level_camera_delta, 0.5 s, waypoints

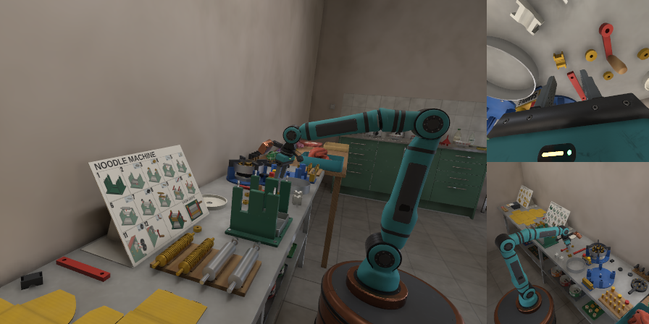R 208 350 1340, -17 98 11, -60 -1 -80, 46. Base. Camera 455, 2 21 98, 100 -8 0

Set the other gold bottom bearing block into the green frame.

R508534519501501500500 B500500500
